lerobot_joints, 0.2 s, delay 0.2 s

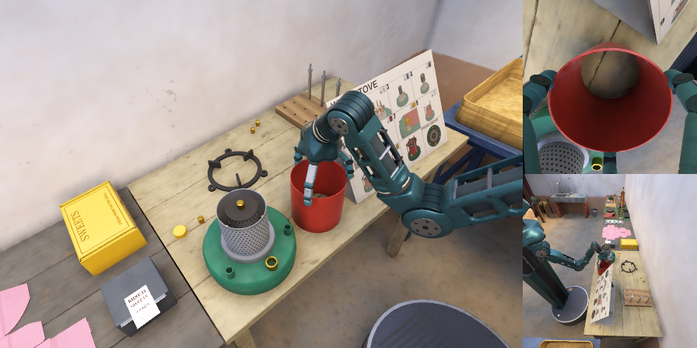R joints -31 31 113 -18 -106 -164, 482 205 140, 0 0 -100, -100 -7 0, 133, tips 0 -75 153, 66 38 153, -64 37 153. Torso joints 623. Base. Camera 88 551 707, 62 -30 -72, -52 -85 -9
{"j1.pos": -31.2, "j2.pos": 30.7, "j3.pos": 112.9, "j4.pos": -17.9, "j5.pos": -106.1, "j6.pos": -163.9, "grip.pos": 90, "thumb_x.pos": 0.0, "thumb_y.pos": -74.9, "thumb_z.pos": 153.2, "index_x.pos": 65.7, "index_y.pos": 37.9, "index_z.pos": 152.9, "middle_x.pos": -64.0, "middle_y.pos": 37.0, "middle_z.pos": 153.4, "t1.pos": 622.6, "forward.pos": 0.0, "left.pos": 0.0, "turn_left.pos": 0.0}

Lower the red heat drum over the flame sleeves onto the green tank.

{"j1.pos": -31.1, "j2.pos": 37.1, "j3.pos": 110.9, "j4.pos": -18.2, "j5.pos": -110.3, "j6.pos": -165.5, "grip.pos": 80, "thumb_x.pos": 0.0, "thumb_y.pos": -51.3, "thumb_z.pos": 155.1, "index_x.pos": 33.4, "index_y.pos": 19.3, "index_z.pos": 154.7, "middle_x.pos": -32.0, "middle_y.pos": 18.5, "middle_z.pos": 154.1, "t1.pos": 622.8, "forward.pos": 0.0, "left.pos": 0.0, "turn_left.pos": 0.0}
